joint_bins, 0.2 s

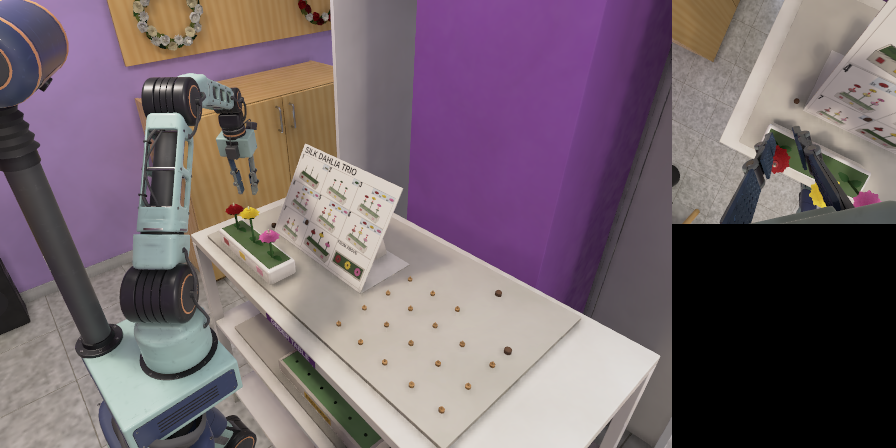R joints -44 34 1 78 -2 60 8, 462 425 189, 11 9 -99, 62 -79 0, 32. Torso joints 373. Base. Camera -136 -698 819, 55 65 -53, 75 -66 -4

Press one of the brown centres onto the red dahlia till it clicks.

137 141 136 115 127 134 97 59 128 128 128 128
